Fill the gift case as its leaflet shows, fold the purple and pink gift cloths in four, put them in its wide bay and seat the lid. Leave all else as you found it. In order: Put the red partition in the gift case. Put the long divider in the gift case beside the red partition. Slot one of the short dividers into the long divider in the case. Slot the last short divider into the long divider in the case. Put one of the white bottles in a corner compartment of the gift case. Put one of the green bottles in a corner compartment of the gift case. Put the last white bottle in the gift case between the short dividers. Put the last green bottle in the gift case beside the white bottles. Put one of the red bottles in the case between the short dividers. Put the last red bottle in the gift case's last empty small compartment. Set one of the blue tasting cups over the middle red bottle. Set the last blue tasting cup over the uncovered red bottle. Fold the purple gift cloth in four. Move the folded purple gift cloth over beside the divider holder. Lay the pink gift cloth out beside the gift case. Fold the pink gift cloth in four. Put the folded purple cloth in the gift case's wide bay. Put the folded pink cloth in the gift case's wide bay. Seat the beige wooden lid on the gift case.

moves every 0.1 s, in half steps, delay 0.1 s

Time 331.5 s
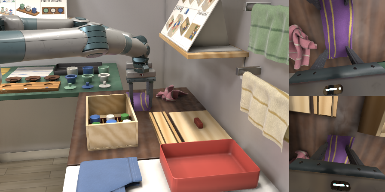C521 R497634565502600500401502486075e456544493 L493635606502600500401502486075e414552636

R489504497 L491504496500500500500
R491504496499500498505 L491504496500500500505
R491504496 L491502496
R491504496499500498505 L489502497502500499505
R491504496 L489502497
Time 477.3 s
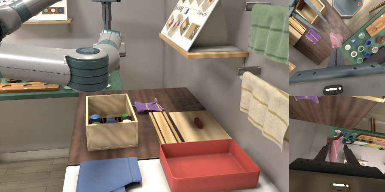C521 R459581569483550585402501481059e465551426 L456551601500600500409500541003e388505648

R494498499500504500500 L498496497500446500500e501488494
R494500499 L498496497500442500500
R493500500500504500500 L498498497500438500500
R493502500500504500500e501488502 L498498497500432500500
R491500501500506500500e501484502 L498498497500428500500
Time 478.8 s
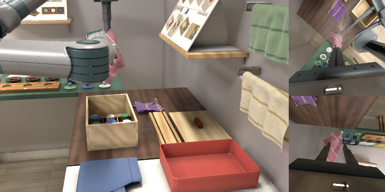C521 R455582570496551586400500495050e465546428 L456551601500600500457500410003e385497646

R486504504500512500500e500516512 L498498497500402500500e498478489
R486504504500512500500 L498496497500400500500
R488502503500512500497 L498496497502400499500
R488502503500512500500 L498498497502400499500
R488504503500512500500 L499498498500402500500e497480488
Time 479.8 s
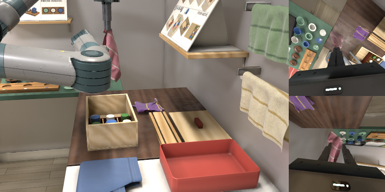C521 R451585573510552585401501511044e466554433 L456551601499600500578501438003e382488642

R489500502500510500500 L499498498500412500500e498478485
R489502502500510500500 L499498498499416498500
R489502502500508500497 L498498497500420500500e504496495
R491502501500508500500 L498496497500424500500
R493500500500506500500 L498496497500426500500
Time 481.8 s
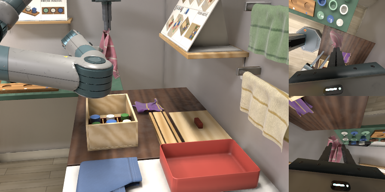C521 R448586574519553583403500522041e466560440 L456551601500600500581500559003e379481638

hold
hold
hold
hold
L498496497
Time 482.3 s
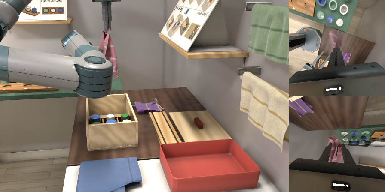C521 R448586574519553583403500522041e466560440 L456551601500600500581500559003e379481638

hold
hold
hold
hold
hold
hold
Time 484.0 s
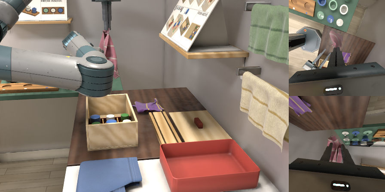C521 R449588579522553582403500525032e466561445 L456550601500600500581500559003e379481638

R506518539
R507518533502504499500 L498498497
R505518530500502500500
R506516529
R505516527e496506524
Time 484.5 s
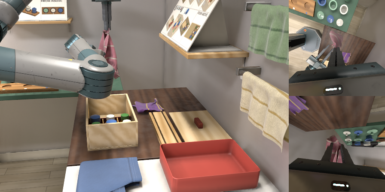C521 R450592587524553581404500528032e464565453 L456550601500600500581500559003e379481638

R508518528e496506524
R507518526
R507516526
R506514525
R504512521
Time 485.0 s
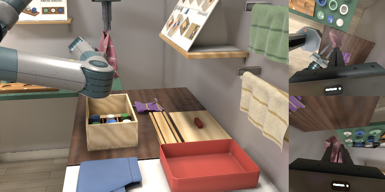C521 R452596593524553581404500529032e464567458 L456551601500600500581500559003e379481638

R504508514
R502504506
hold
hold
hold
hold
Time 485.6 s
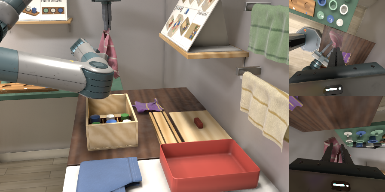C521 R453597596524553581404500529032e463568461 L456550601500600500581500559003e379481638

hold
hold
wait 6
R499498498500500500488
hold
R499498498500500500487
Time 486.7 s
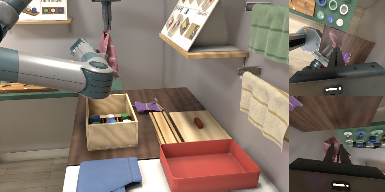C521 R453597596524553581404500529020e463568461 L456550601500600500581500559003e379481638

hold
R498496497500500500490
hold
hold
R499498498
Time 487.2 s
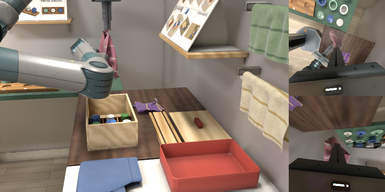C521 R453597596524553581404500529002e463568461 L456550601500600500581500559003e379481638

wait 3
R498498497
R502498492499498498500 L499500498500504500500
R506498487497498499500 L502502499500510500500
R509496480493496500500 L503504501500516500500
R509498477491496501500 L506504501500520500500
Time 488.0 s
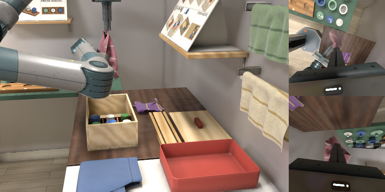C521 R454597595524554581404501528002e463568460 L456551601499600500582500557003e380482638

R511498476491494501500 L506504501500522500500e510506501
R513498475491494501500 L506506501500524500500
R515496474489494502500 L506506501500526500500
R513496473488494500500e510450482 L506508501502528499500
R515496472488494500500e508452483 L507508503502530499500
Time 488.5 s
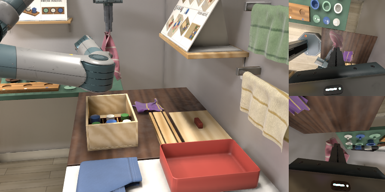C521 R456597591520559578403501524002e465562457 L458552602499600500590501543003e381483639

R515494472487492499500 L508508505500530500500
R516492469486492500500 L509508504500532500500
R516490469487492501500 L509508504500534500500
R519488469487492501500 L509510504500536500500
R520488468485492502500 L509510504500536500500
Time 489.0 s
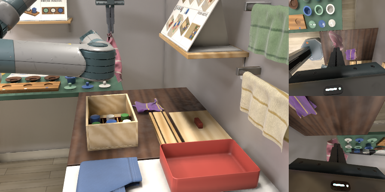C521 R460596585517566573402503519002e466552453 L460555603500600500598500522003e383486640

R520486468484490501500 L509510504500536500500
R519486469484490501500 L509510504500538500500
R519484469484490501500e500448493 L510510505500540500500e512514500
R520482468484490501500 L510512505500540500500e514516500
R521482470484490501500 L512512504502540499500e514516500
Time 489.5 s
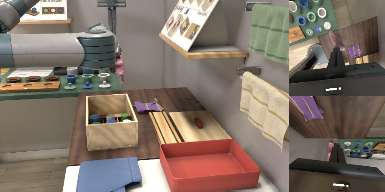C521 R464594579512573567401504513002e467543450 L462557604499600500600501496003e385489641

R521480470484490501500 L512512504502542499500e515518502
R520480471482490502500 L512512504502542499500
R522478472483490499500 L510512505500542500500
R521478473481490500500 L510512505500542500500
R522476474483490499500 L511512507500542500500
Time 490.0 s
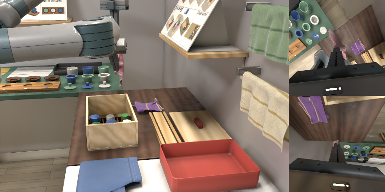C521 R469591574507581559400505506002e466535449 L465560606500600500595500468002e387492642

R520476476481490500500 L512512504500542500500
R521474477484490501500 L512512504500542500500
R519472478484490501500 L510510505500542500500
R519472481484492501500 L510510505502540499500e513514499
R518472484483492499500 L510510505502540499500e513514499
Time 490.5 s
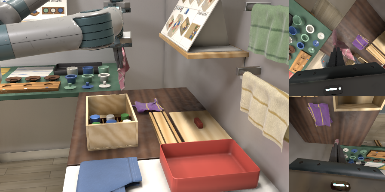C521 R473586570503587549400505498002e466529451 L467563607500600500582500442002e390496643

R518472487483492499500 L510512505502540499500e515514498
R518472487484490501500 L510512505500538500500e515516498
R516472488486490500500 L510510505500538500500e515516498
R515470490486490500500 L511510503500536500500e515514498
R514470491486492500500 L509508504500536500500
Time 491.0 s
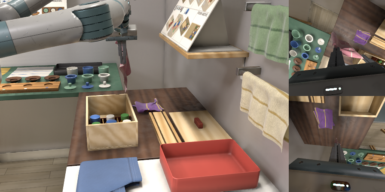C521 R477581568500592539400504492002e464524456 L470565609500600500563500423002e391499643

R515470493486492500500 L509508504500534500500
R513472494487494501500 L508508505500534500500
R514474496488494500500 L508508505500532500500
R512474497488494500500 L507508503500530500500
R511476498490492499500 L507508503502528499500
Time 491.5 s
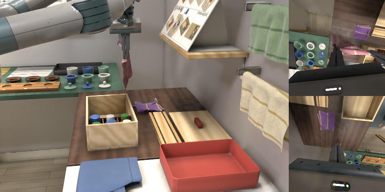C521 R480576567498595530401502487002e463520463 L472567610500600500544500410002e393501643

R509476499490494499500 L506506501502526499500
R506478498490494499500 L506506501502524499500
R506478498490494499500 L506506501500524500500
R507480500491494501500 L506506501500522500500
R507484500493496500500 L506504501500520500500
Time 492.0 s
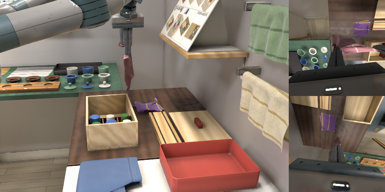C521 R482572567497597523402501482002e461516469 L473569611500600500527500404002e394503643

R504488500496498500500 L503502501
R501492497497498499500
hold
hold
hold
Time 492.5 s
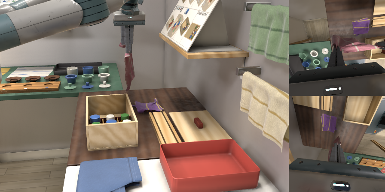C521 R483570567496598521402500480002e459515473 L474570611500600500520500402002e395504643

hold
hold
hold
hold
hold
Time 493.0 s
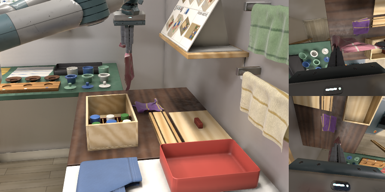C521 R483570567496598520402500480002e459515473 L474570611500600500521500402002e395504643

hold
R500498500 L500498500
R502500503 L502500503
R506504510 L506504510e508502495
R511508517 L512508519e510504494
R516512525 L516512525500502500500
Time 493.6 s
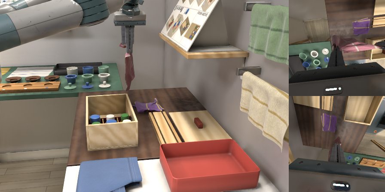C521 R484570569496598521402500480002e459515474 L475571612500600500520500402002e395505643

R519514530 L516514530
R520514532 L517514532
R519514530 L517514532
R513516525 L514516526
R506516517 L507516519
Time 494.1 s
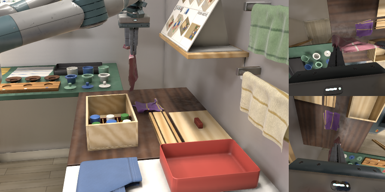C521 R488574575496598520402500480002e457518482 L479574618500600499520499402002e397507643

R494520506501500497500 L495518508
R483522496501502494500 L485522498
R474524488 L475524490
R469524484501502494500 L470524486
R465524482502500496500 L466524484
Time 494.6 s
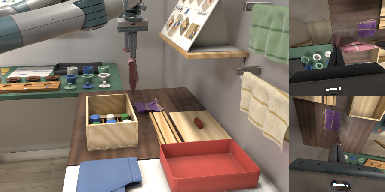C521 R486578576499598521402503481002e457520483 L477578620500600500520500402002e396509644

R465524482502500496500 L465524482
R464524480502500496500 L465524482
R466524479501500494500 L467524481e488506510
R466526479501500494500 L467524481e489504509
R467526478501502494500 L467524481
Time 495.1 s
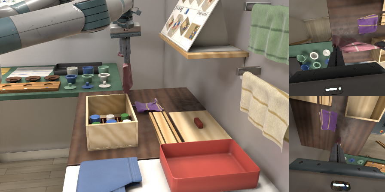C521 R480584573502598522402506482002e460521475 L471584616500600500520500402002e392511648

R466524479501502494500 L466524479
R467524478501502494500 L466526479
R467524478501500494500 L466526479
R467524478501500494500 L467524481
R467524478502500492500 L467524481
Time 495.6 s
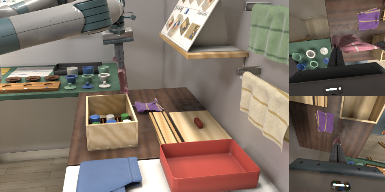C521 R473589570506597522402510483002e462521470 L465589613500600500520500402002e389512650

R467524478502502492500 L467524481
R467526481502502492500 L467526481
R468528480501502494500e503502486 L468526483
R469528481503502493500e503500489 L469528481
R469528481502502492500 L469528481
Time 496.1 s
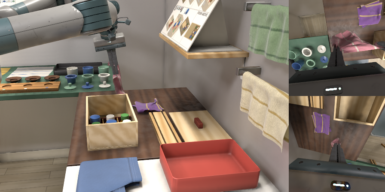C521 R467595566512597523403516484002e463521466 L459594610500600500520500402002e386514653

R469528481502500492500 L469528481
R468528480502500492500 L468528483
R469528481502502492500 L468530483
R469528481502502492500 L468530483e494510506
R469528481502502492500 L468530483e497504502
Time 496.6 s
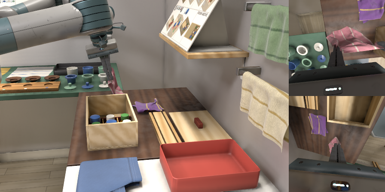C521 R462601563518595524403522485002e463521464 L453600606500600500520500402002e384517655

R469528481502502492500 L469528481e498504501
R468528480502502492500 L469526481e499510503
R469528481502502492500 L469528481
R469528481 L469528481
R469528481500502493500 L468530483
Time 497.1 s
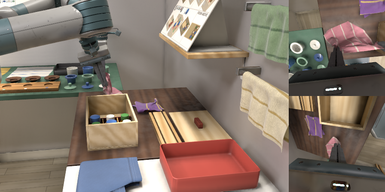C521 R456607560523594525405527487002e463522464 L447607603500600500520500402002e383518656

R469528481502502492500 L469528484
R470528483502502492500 L469528484
R469528484502502492500 L469530484
R469528484502502492500 L469530484
R469530484502502492500 L469530484
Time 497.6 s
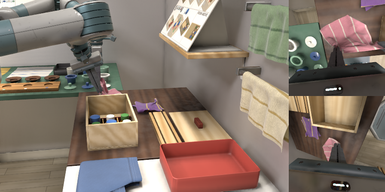C521 R450613557528592526406532488002e463525465 L441613600500600500520500402002e382521657

R470530483502502492500 L469530484
R470528483502502492500 L469530484
R470528483501502490500 L470530483
R469528484501502490500 L470528483
R469530484502502492500e496520524 L469528484e504510500
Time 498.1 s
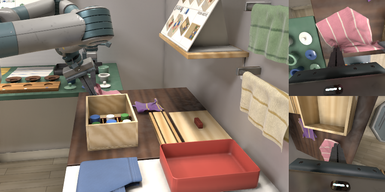C521 R444619554534590526408538490002e463529468 L435619598500600500520500402002e382524658

R469530484502502492500 L469530484
R470530483502502492500 L469530484
R469528484502502492500 L470530483
R470528483502502492500 L472530485
R470528486502502492500 L470530486
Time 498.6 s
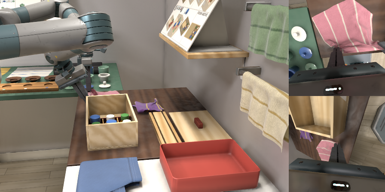C521 R438625551539588527410543492002e463533473 L430625595500600500520500402002e382526658

R470528486502502492500 L471532488
R473528487502502492500 L474528488
R475524487502500492500 L479526489
R481518488 L483520492
R486514492501500494500 L489514493e503518501
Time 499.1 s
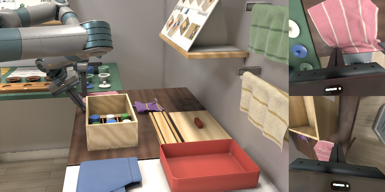C521 R433631549544585527412548493002e462540478 L425632593500600500520500402002e383530658

Le499516503
hold
hold
L496504498
hold
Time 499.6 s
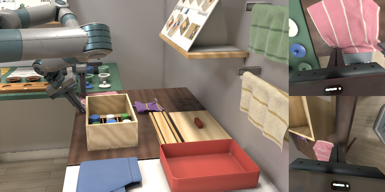C521 R432632549546585528413549493002e461542480 L424632592501600500520500402003e382532659

hold
R498496497 L496498498
R498492497 L496492498
R498486497 L495482496
R498480497 L495472496
R495474496 L495464496
R495472496 L493460497
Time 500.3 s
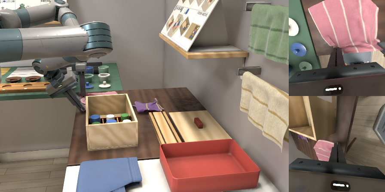C521 R432630549546585528413549493002e461541480 L423630592500600500520500402002e382532659

R495470496e499476498 L492460495
R495472496e501472497 L494460494501500502500
R495472496500502500500 L494462494
R493474497 L492466495
R492482495 L490478495
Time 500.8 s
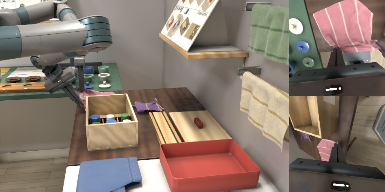C521 R431625548546585528413549493002e461536480 L422623592500600500520500402002e380528659

R489492493 L484494493
R486504492 L480508491
R486510492500500500500 L476516489
R483516492 L475522490
R483516492 L475524490e503510501
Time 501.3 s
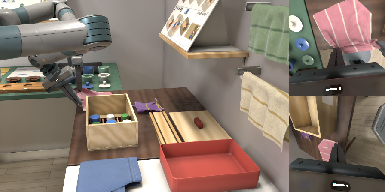C521 R429625547546585527413549494002e460536481 L419623590499600500520500402002e379528660

R482518490 L474524488
R482516490 L475522490
R485516491 L476522489
R486516492 L477524491
R489518493 L480524491
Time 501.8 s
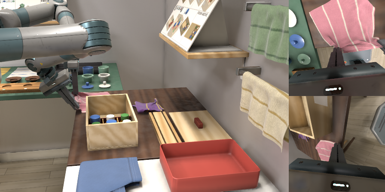C521 R426628546545585527413549494002e460540483 L414628589499600500520500402002e380530660

R491518494 L484524493
R494514494 L490520495
R495508496 L492516495
hold
hold
